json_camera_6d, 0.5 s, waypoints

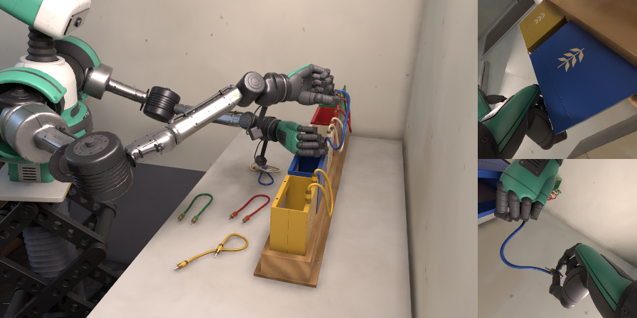R 226 -135 986, 98 19 -11, 19 -44 88, 1, tips 18 35 106, 19 56 109, 6 45 63, -10 43 56, -22 42 52. L 226 -33 1128, 100 4 -4, 5 -39 92, 10, tips 18 -29 106, 17 -66 107, 7 -43 72, -10 -40 63, -21 -40 57. Base. Camera 641, -1 -91 -42
{"right": {"position": [0.226, -0.135, 0.986], "rotation": [-0.116, 0.878, 0.465, 0.188, -0.440, 0.878], "gripper": 0.001, "thumb": [0.018, 0.035, 0.106], "index": [0.019, 0.056, 0.109], "middle": [0.006, 0.045, 0.063], "ring": [-0.010, 0.043, 0.056], "little": [-0.022, 0.042, 0.052]}, "left": {"position": [0.226, -0.033, 1.128], "rotation": [-0.026, 0.921, 0.389, 0.054, -0.387, 0.921], "gripper": 0.010, "thumb": [0.018, -0.029, 0.106], "index": [0.017, -0.066, 0.107], "middle": [0.007, -0.043, 0.072], "ring": [-0.010, -0.040, 0.063], "little": [-0.021, -0.040, 0.057]}, "base": [0.000, 0.000, 0.000]}

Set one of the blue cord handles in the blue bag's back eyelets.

{"right": {"position": [0.223, -0.126, 0.992], "rotation": [-0.117, 0.878, 0.465, 0.188, -0.440, 0.878], "gripper": 0.000, "thumb": [0.019, 0.040, 0.104], "index": [0.019, 0.052, 0.106], "middle": [0.006, 0.045, 0.063], "ring": [-0.010, 0.043, 0.056], "little": [-0.022, 0.042, 0.052]}, "left": {"position": [0.185, -0.046, 1.140], "rotation": [-0.026, 0.921, 0.389, 0.053, -0.388, 0.920], "gripper": 0.010, "thumb": [0.018, -0.029, 0.106], "index": [0.017, -0.066, 0.107], "middle": [0.007, -0.043, 0.074], "ring": [-0.010, -0.040, 0.066], "little": [-0.021, -0.040, 0.059]}, "base": [0.000, 0.000, 0.000]}
